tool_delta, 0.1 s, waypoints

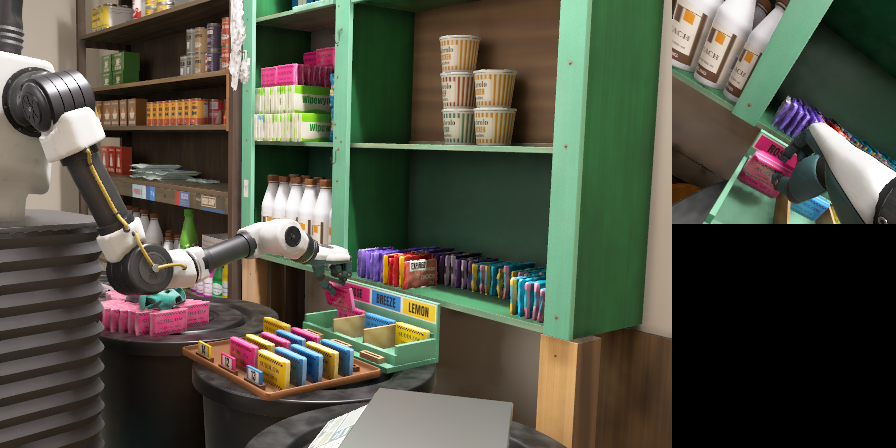R 11 327 1682, 27 90 35, 73 -43 53, 6, tips 15 31 124, 16 59 125, 7 45 63, -10 42 56, -22 42 51. Base. Camera 1087, 0 11 99, 100 -2 0

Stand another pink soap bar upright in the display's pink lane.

R499499502500499502494t501513496i501489496m500500500r500499501l500500500 B501500500
